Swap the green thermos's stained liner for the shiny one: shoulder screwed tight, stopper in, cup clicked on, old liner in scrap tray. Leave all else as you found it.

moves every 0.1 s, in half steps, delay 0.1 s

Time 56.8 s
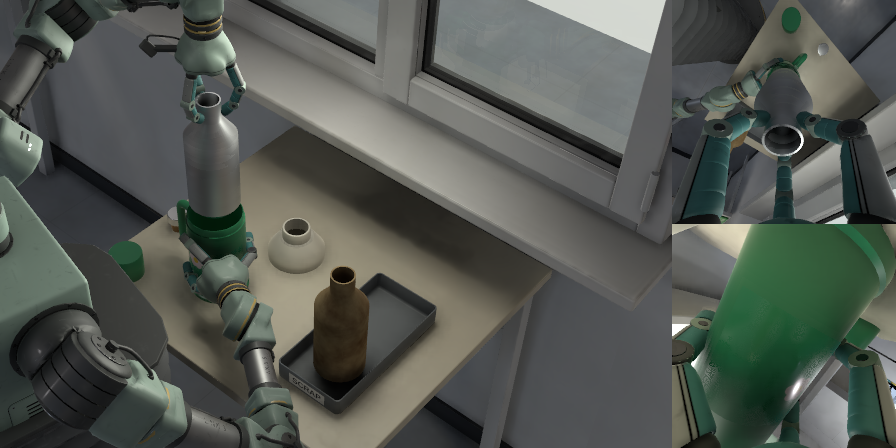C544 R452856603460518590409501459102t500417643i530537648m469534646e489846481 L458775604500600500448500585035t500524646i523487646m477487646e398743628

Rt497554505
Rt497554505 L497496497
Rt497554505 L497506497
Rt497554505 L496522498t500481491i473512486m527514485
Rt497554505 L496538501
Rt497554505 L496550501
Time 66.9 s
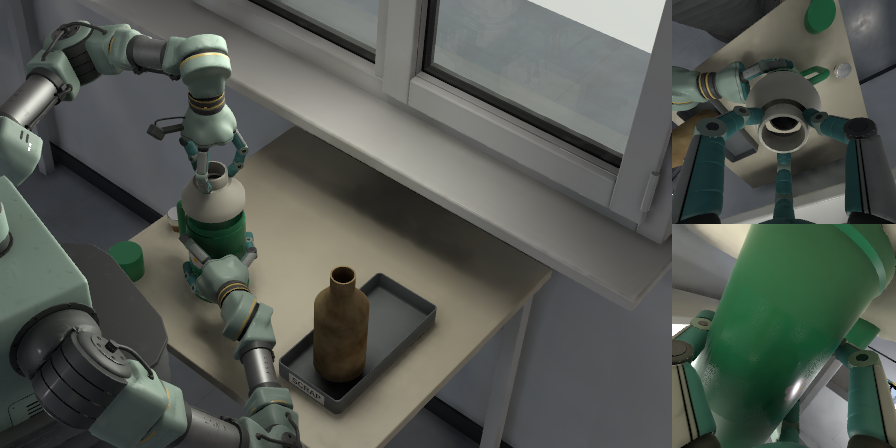C544 R452856603460518590409501459102t500417643i530537648m469534646e489846481 L458812605500600500422500563049t500532646i529483646m472484646e398772635

Rt497554505 L499532498
Rt497554505
Rt497554505
Rt497554505
Rt497554505
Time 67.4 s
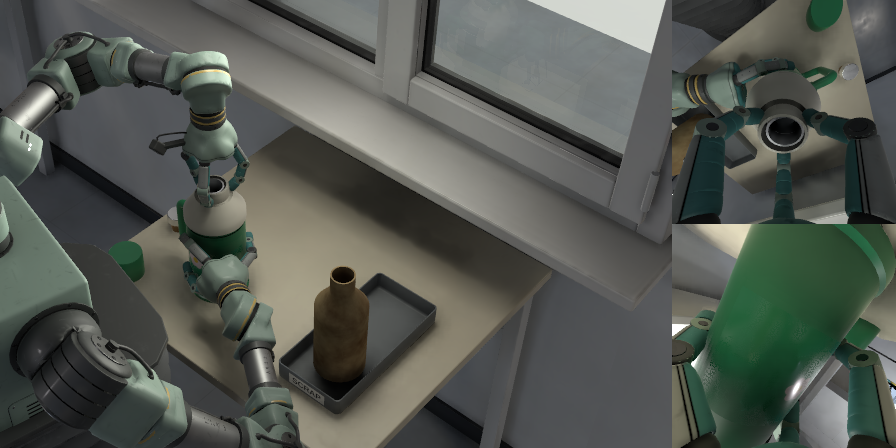C544 R452856603460518590409501459102t500417643i530537648m469534646e489846481 L458819604500600500422500563049t500532646i529483646m472484646e397777636

Rt497554505
Rt497554505 L499500498501508502500
Rt497554505 L499500498500548500500
Rt497554505 L499500498500596500500
Rt497554505 L499500498500636500500
Rt497554505 L499500498500656500500
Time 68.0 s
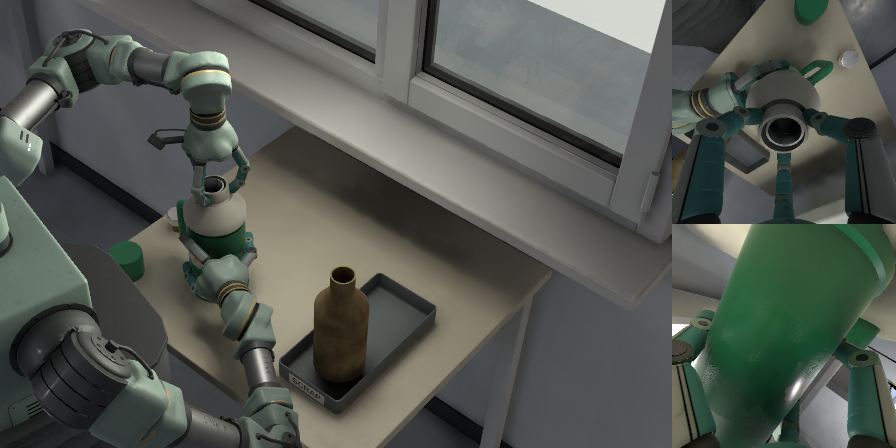C544 R452856603460518590409501459102t500417643i530537648m469534646e489846481 L458819604500600500441500581049t500532646i528483646m472484646e397776636

Rt497554505 L499500498500662500500
Rt497554505 L499500498500664500500
Rt497554505 L499500498500666500500
Rt497554505 L500500497500666500500
Rt497554505 L499500498500666500500
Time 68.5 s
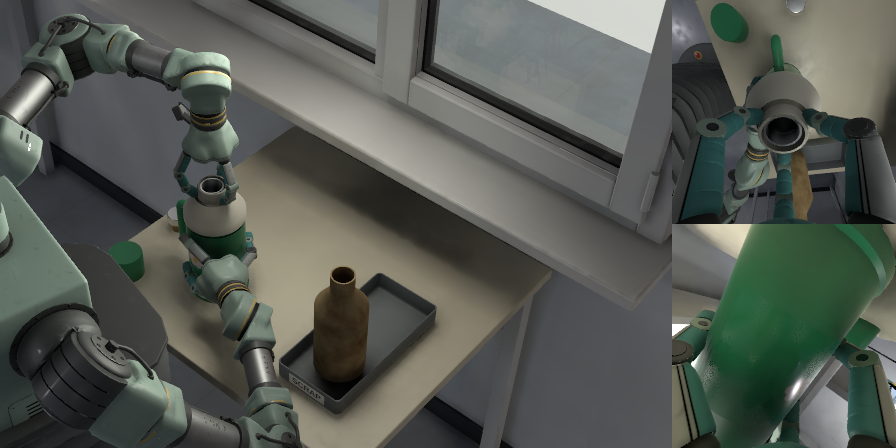C544 R452856603460518590409501459102t500417643i530537648m469534646e489846481 L458819604500600500543500590049t500532646i528483646m472484646e396769636

Rt497554505 L499500498500666500500
Rt497554505 L499500498500666500500
Rt497554505 L497500497500666500500
Rt497554505 L497500497500666500500
Rt497554505 L497500497500666500500
